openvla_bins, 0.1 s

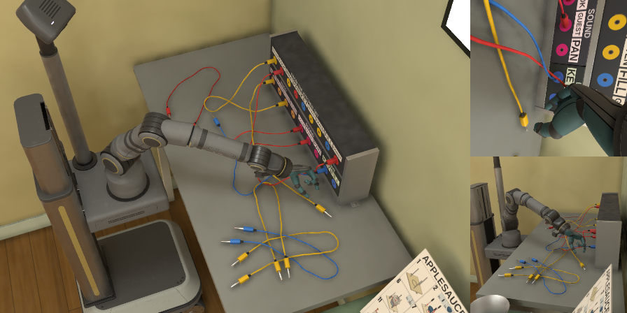R 236 106 1880, 50 85 20, 74 -53 42, 18, tips 13 18 104, 13 61 105, 5 37 62. Base. Camera 1580, -2 -64 -77

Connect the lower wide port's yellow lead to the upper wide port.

128 128 128 128 128 128 58 128 128 128 128 128 128 128 128 128 128 128 128
